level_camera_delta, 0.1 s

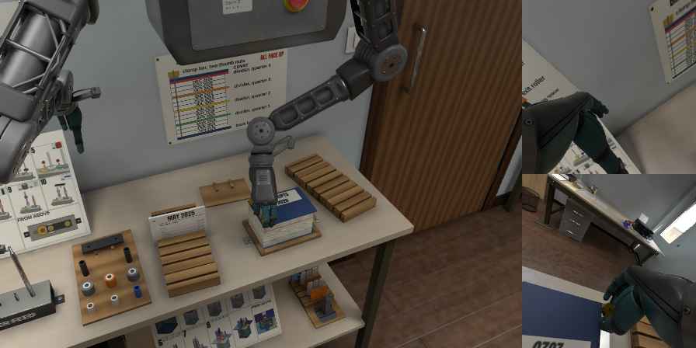R 15 803 854, -3 100 0, 8 1 -100, 28, tips 14 25 124, 24 69 126, 7 66 123, -10 43 56. L -463 620 956, 0 100 0, 39 0 -92, 96, tips 15 12 123, 21 -106 124, 4 -106 125, -13 -107 122. Base. Camera 915, 0 61 79, 100 0 0

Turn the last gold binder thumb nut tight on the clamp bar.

R498500500500441500501t500499500i500500500m500499500r500500500 L500500500 B500500500
